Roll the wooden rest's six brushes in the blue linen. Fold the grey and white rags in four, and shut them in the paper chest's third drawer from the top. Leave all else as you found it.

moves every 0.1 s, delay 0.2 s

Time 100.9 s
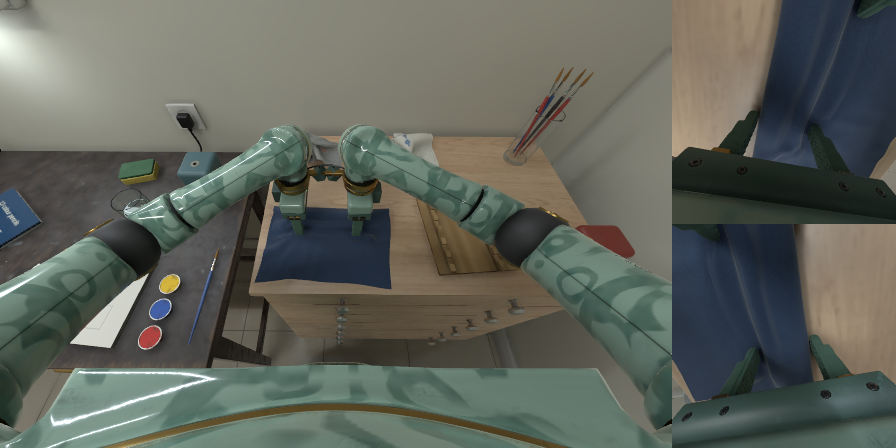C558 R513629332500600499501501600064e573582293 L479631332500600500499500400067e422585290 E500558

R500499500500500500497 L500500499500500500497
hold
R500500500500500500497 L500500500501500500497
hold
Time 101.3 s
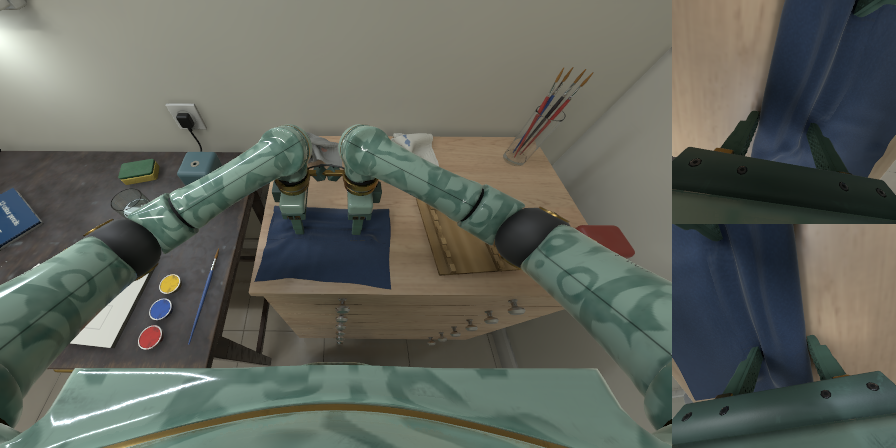C558 R513629332500600499501501600061e573582293 L479631332500600499499499400064e422585290 E500558

R500500499 L500500500500500500497
hold
R500500499500500500497 L500500500500500500497
hold
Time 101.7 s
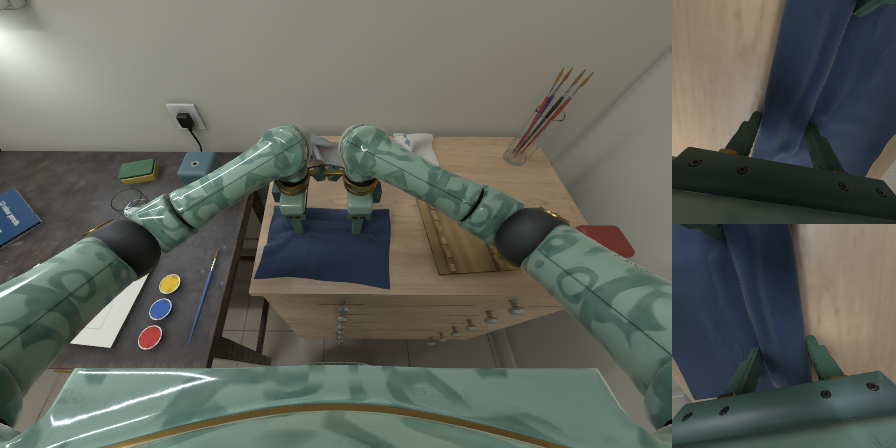C558 R513629332500600500501500600058e573582293 L479631332500600500499500400059e422585290 E500558

L500500500501500500497
hold
L500500499500500500500
hold
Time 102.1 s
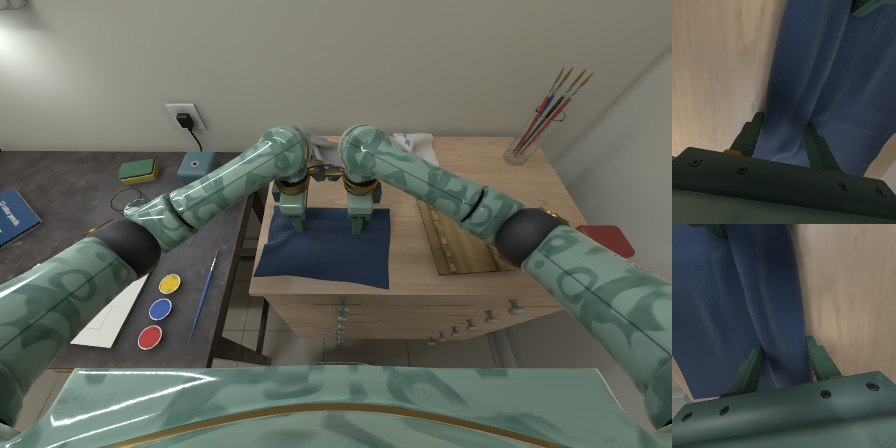C558 R513629332500600499501501600055e573582293 L479631333500600500499500400053e422585290 E500558

hold
hold
R500499500 L500500500500500500503
L500500500500500500503
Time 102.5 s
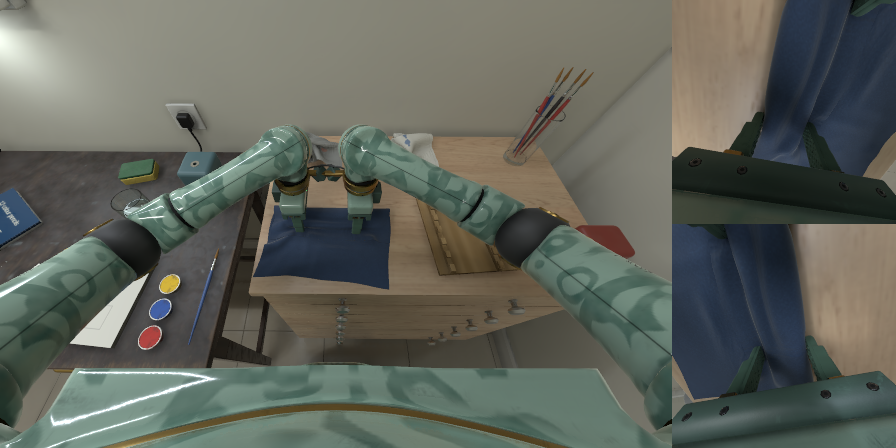C558 R513629332500600499501501600055e573582293 L479631332500600500499500400053e422585290 E500558

L500500500500500500503
L500500499501500500503
L500500500501500500503
L500500500500500500497
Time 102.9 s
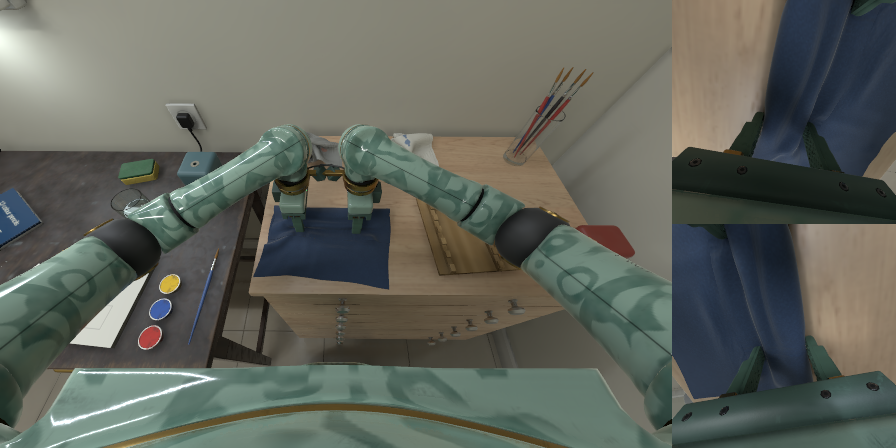C558 R513629332500600499501501600055e573582293 L479631332500600499499499400054e422585290 E500558

hold
hold
hold
hold
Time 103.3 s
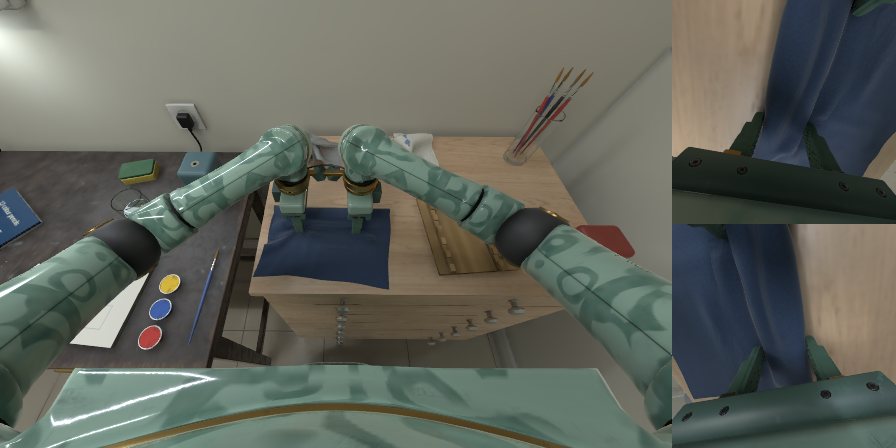C558 R513629332500600499501501600055e573582293 L479631332500600499499499400053e422585290 E500558

hold
L500500499500500500503
hold
L500500499501500500497
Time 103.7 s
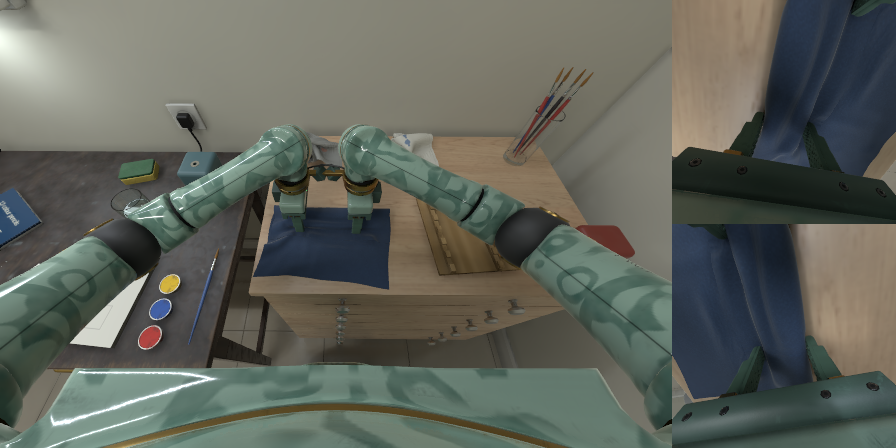C558 R513629332500600499501501600055e573582293 L479631333500600500499500400054e422585290 E500558

hold
L500500500
hold
hold
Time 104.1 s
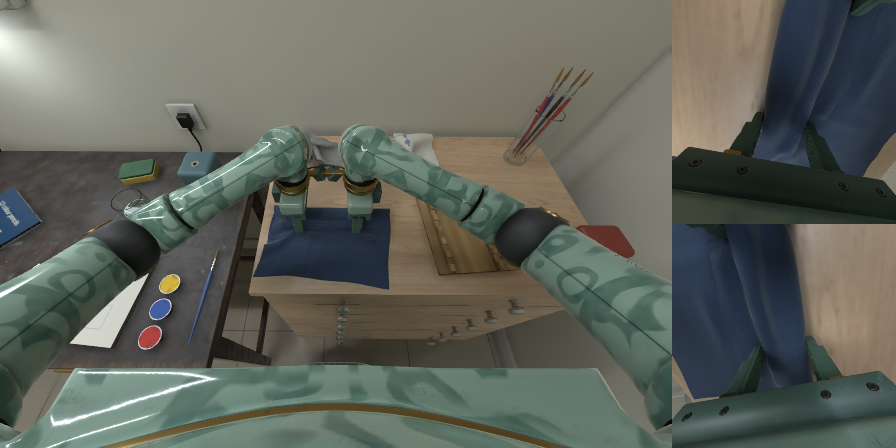C558 R513629332500600499501501600055e573582293 L479631332500600500499500400053e422585290 E500558

L500500500500500500500
L500500500500500500503
hold
L500500499500500500497
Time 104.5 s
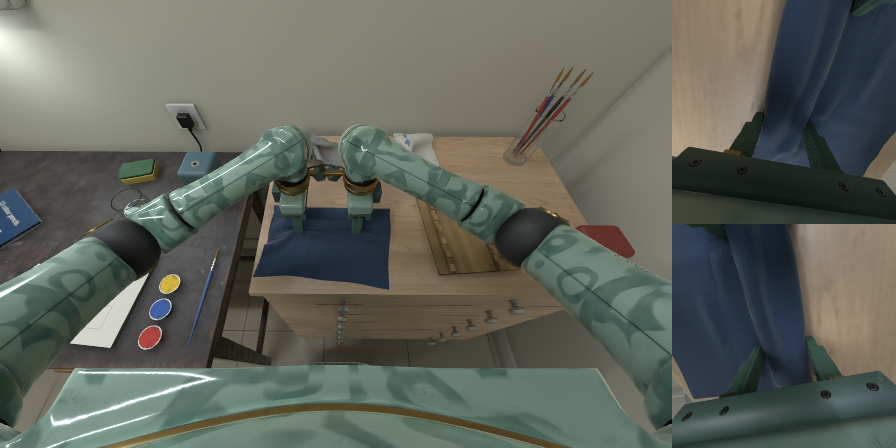C558 R513629332500600499501501600055e573582293 L479631332500600500499500400055e422585290 E500558

hold
hold
L500500500
hold
